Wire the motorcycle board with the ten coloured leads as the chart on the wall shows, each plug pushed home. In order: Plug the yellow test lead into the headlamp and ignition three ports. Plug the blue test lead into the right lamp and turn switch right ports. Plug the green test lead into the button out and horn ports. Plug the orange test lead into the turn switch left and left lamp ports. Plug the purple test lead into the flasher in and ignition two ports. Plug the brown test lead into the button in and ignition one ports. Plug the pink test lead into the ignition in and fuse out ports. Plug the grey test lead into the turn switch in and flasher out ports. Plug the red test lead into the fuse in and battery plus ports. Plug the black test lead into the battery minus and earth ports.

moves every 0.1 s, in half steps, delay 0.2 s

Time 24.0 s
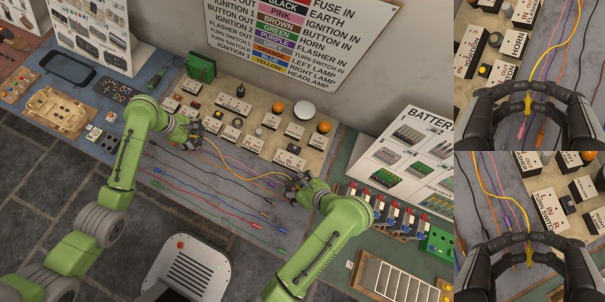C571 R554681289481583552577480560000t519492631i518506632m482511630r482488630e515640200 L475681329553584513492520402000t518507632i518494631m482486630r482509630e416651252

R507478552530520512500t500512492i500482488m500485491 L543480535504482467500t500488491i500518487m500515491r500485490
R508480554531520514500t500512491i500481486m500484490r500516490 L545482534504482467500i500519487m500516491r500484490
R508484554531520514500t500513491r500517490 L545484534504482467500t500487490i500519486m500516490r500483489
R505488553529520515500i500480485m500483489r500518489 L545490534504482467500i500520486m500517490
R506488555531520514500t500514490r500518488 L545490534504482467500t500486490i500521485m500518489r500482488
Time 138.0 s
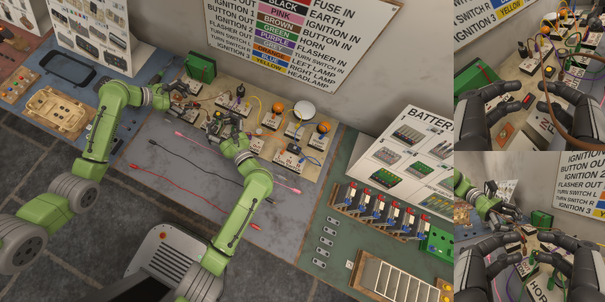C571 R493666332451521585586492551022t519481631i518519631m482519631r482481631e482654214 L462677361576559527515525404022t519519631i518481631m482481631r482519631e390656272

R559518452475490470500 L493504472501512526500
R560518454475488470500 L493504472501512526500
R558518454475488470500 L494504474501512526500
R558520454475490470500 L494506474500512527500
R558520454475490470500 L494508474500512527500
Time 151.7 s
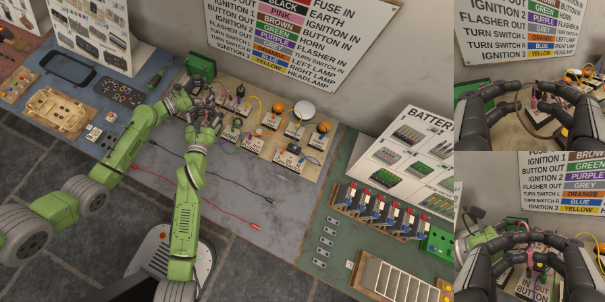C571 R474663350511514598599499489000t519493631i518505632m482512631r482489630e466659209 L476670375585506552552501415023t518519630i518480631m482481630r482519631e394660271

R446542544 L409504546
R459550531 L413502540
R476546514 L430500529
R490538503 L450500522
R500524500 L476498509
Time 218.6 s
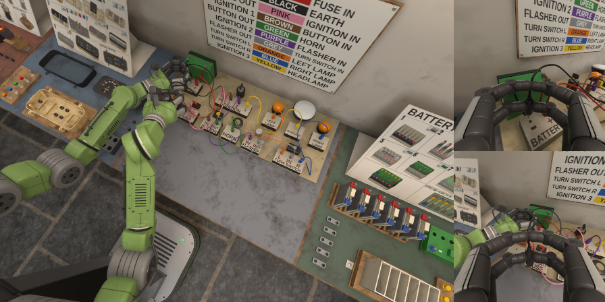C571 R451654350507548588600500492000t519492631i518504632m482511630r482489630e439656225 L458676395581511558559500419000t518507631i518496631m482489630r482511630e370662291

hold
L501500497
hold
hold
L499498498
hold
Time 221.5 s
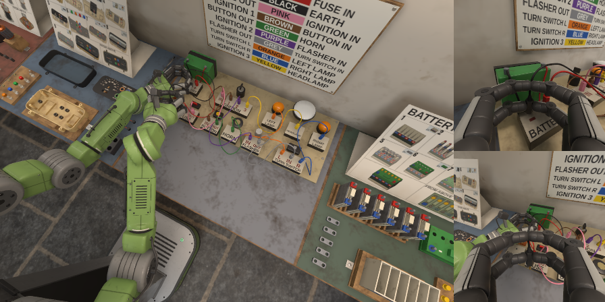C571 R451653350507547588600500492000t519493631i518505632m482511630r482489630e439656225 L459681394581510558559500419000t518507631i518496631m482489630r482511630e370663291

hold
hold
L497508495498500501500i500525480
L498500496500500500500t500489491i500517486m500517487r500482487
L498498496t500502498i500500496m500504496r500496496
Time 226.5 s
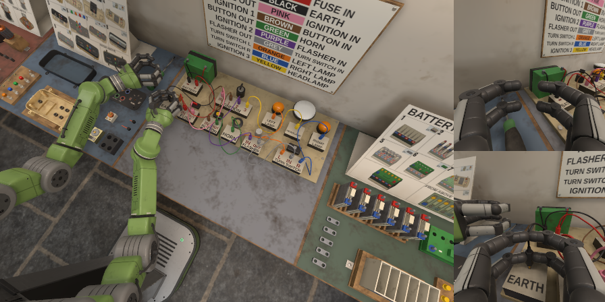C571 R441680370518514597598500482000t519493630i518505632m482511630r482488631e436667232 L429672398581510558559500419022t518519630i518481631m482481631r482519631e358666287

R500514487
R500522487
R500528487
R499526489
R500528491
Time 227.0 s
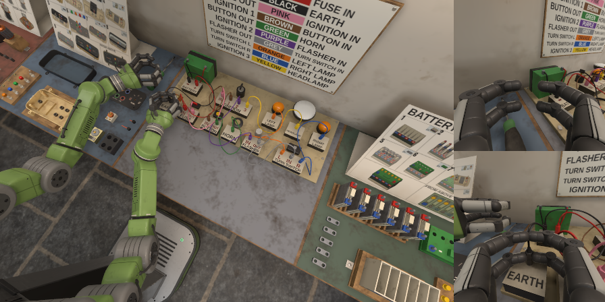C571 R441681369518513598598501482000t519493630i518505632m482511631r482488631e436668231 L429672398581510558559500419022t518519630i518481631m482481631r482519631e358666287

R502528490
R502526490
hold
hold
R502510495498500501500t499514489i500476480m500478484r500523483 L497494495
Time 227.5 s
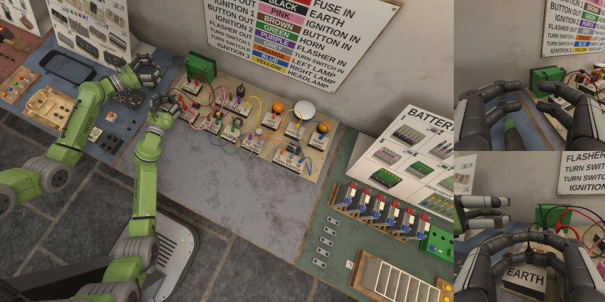C571 R441682369518512598598501482000t519493630i518505632m482511631r482488631e436669231 L429672398581510558559500419022t518519630i518481631m482481631r482519631e358666287

R501500497500500500500t499504495i500490490m500489492r500512491 L494490492
R501498497t500492499i500508497m500503498r500498497 L487484486
Rt500488501i500514499m500508500r500493499 L482480480
Rt500487502i500516500m500510501r500492500 L476472474
R499496494502500499500t500492501i500511501m500508501r500493501 L473466471
R497488479t500498500i500504500m500503500r500497500 L470464470
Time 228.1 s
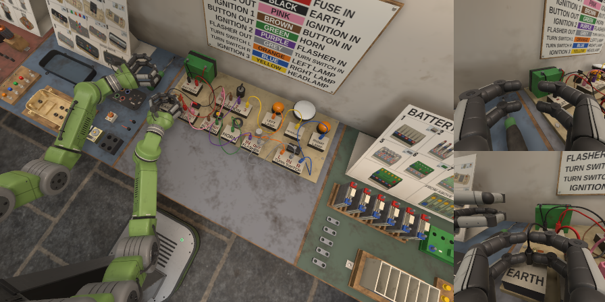C571 R441683369518513598598501482012t519485630i518513630m482515630r482485630e436669231 L426669395581510558559500419022t518519630i518481631m482481631r482519631e356667283

R494476461r500500501 L470466470
R500454449m500499500r500501500 L471466472
R505432446 L473464471
R518412458 L476470474
R527404474 L479474479
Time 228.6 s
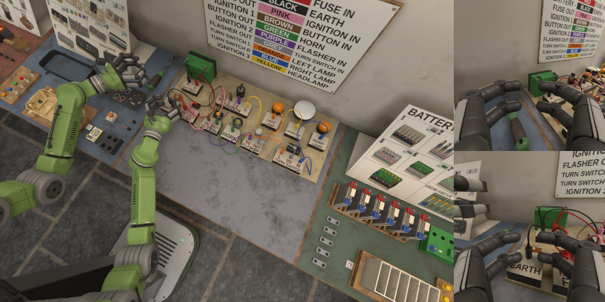C571 R440676361518512598598500482023t519481630i518520630m482519630r482481631e436668222 L418660388580510559559500419022t518519630i518481631m482481631r482519631e353668276

R527416487 L486482485
R518440491 L491488491
R510468493 L496496495
L498496496
hold
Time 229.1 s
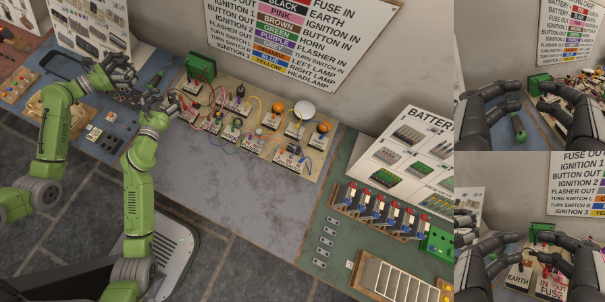C571 R446656356518512598598500482023t519481630i518520630m482519630r482481630e437664219 L414656384581510558559500419022t518519630i518481631m482481631r482519631e352668273

hold
hold
hold
hold
hold
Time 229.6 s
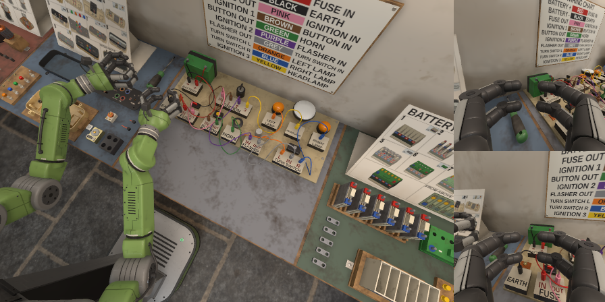C571 R446656356518512598598500482023t519481630i518520630m482519630r482481630e437664219 L414655384581510558559500419022t518519630i518481631m482481631r482519631e352668273

hold
hold
hold
hold
hold
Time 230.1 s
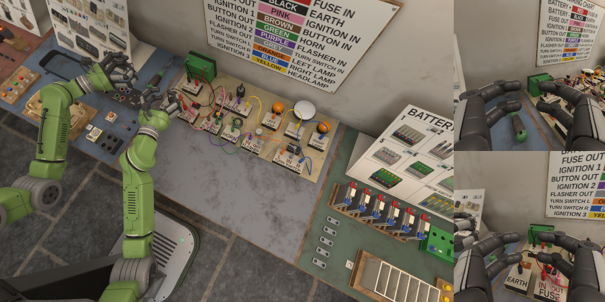C571 R446656356518512598598500482023t519481630i518520630m482519630r482481630e437665219 L414655384581510558559500419022t518519630i518481631m482481631r482519631e352668273

done
